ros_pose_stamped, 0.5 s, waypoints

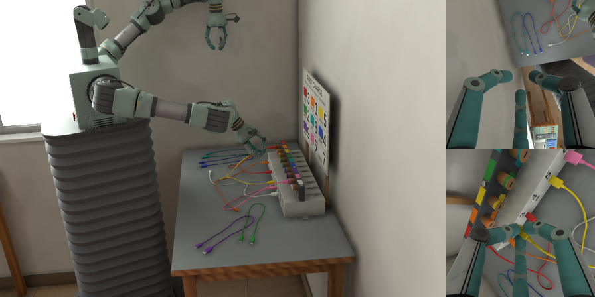R 633 -152 129, 54 -21 -82, -77 27 -58, 7, tips 0 -10 143, 11 6 144, -11 6 144. L 600 177 528, 0 0 -100, 0 -100 0, 30, tips 0 23 147, 20 -11 147, -20 -11 147. Camera -118 -1737 902, 32 86 -39, 93 -37 -7
right_pose: {position: {x: 0.6333, y: -0.1524, z: 0.1287}, orientation: {x: -0.550, y: 0.778, z: -0.254, w: 0.164}}
right_gripper: {position: 0.0072}
right_thumb: {thumb_x: 0.0000, thumb_y: -0.0097, thumb_z: 0.1434}
right_index: {index_x: 0.0113, index_y: 0.0058, index_z: 0.1439}
right_middle: {middle_x: -0.0110, middle_y: 0.0059, middle_z: 0.1442}
left_pose: {position: {x: 0.6001, y: 0.1769, z: 0.5278}, orientation: {x: -1.000, y: 0.000, z: 0.001, w: 0.000}}
left_gripper: {position: 0.0296}
left_thumb: {thumb_x: 0.0000, thumb_y: 0.0228, thumb_z: 0.1469}
left_index: {index_x: 0.0196, index_y: -0.0113, index_z: 0.1467}
left_middle: {middle_x: -0.0199, middle_y: -0.0115, middle_z: 0.1466}

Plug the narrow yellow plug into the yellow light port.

right_pose: {position: {x: 0.6721, y: -0.1623, z: 0.1118}, orientation: {x: -0.554, y: 0.775, z: -0.254, w: 0.171}}
right_gripper: {position: 0.0059}
right_thumb: {thumb_x: 0.0000, thumb_y: -0.0099, thumb_z: 0.1437}
right_index: {index_x: -0.0105, index_y: 0.0032, index_z: 0.1318}
right_middle: {middle_x: 0.0110, middle_y: 0.0033, middle_z: 0.1320}
left_pose: {position: {x: 0.6003, y: 0.1773, z: 0.5276}, orientation: {x: -1.000, y: 0.000, z: 0.001, w: 0.001}}
left_gripper: {position: 0.0305}
left_thumb: {thumb_x: 0.0000, thumb_y: 0.0230, thumb_z: 0.1465}
left_index: {index_x: 0.0202, index_y: -0.0118, index_z: 0.1467}
left_middle: {middle_x: -0.0201, middle_y: -0.0118, middle_z: 0.1467}
